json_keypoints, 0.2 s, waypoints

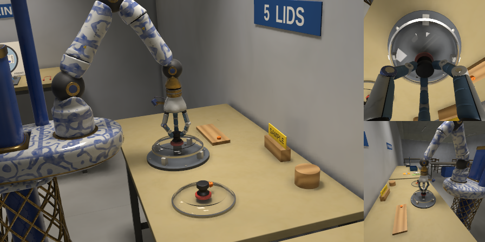R 435 4 107, -1 0 -100, 96 28 -1, 32, tips 0 -24 147, 23 13 147, -20 11 146. Base. Camera 77 -1407 667, 25 91 -33, 96 -28 -7
{"arm": {"points": [435.5, 4.0, 226.6, 409.5, -3.3, 106.8, 459.7, 11.3, 106.4], "thumb": [0.0, -24.1, 146.6], "index": [22.8, 12.8, 146.6], "middle": [-19.7, 10.7, 146.2]}, "base": [0.0, 0.0, 0.000]}

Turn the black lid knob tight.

{"arm": {"points": [437.1, 5.3, 226.4, 418.1, 8.5, 106.5, 454.9, 0.9, 106.3], "thumb": [0.0, -9.1, 140.6], "index": [5.2, 3.0, 138.6], "middle": [-4.6, 2.1, 138.4]}, "base": [-0.1, 0.0, 0.000]}
